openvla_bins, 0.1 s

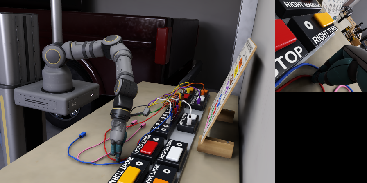R -61 203 757, -6 96 29, -23 27 -94, 0, tips 13 37 105, 14 44 106, 5 37 55. Base. Camera 432, 6 -95 -29

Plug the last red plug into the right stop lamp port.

125 128 127 128 128 128 0 128 128 128 128 128 128 128 129 127 128 128 128
